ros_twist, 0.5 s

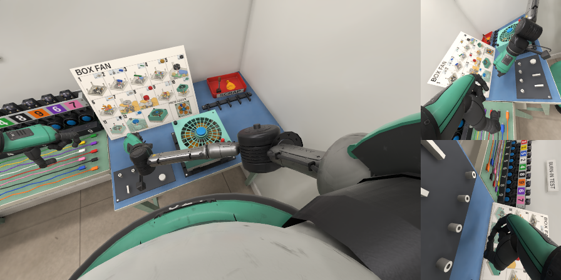R 462 158 845, 63 -32 -70, 45 89 0, 2, tips 18 34 105, 19 59 107, 6 44 63, -10 42 56, -22 42 51. L 388 347 987, -1 -1 -100, -59 81 0, 32, tips 15 -15 108, 15 -80 110, 7 -43 74, -10 -40 66, -22 -39 59. Base. Head -15 59. Camera 72 -17 1433, 49 -13 -86, -26 -97 0

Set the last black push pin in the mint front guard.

right_twist: {linear: {x: 0.009, y: -0.011, z: 0.044}, angular: {x: 0.05, y: 0.07, z: -0.02}}
right_gripper: {position: 0.000}
right_thumb: {thumb_x: 0.000, thumb_y: 0.000, thumb_z: 0.000}
right_index: {index_x: 0.000, index_y: 0.000, index_z: 0.000}
right_middle: {middle_x: 0.000, middle_y: 0.002, middle_z: -0.002}
right_ring: {ring_x: -0.002, ring_y: 0.003, ring_z: -0.001}
right_little: {little_x: 0.000, little_y: 0.000, little_z: 0.000}
left_twist: {linear: {x: 0.000, y: 0.000, z: 0.000}, angular: {x: 0.00, y: 0.00, z: 0.00}}
left_gripper: {position: 0.032}
left_thumb: {thumb_x: 0.000, thumb_y: 0.000, thumb_z: 0.000}
left_index: {index_x: 0.000, index_y: 0.000, index_z: 0.000}
left_middle: {middle_x: 0.000, middle_y: 0.000, middle_z: 0.000}
left_ring: {ring_x: 0.000, ring_y: 0.000, ring_z: 0.000}
left_little: {little_x: 0.000, little_y: 0.000, little_z: 0.000}
cmd_vel: {linear: {x: 0.000, y: 0.000}, angular: {z: 0.000}}
head: {pan: 0.00, tilt: 0.00}
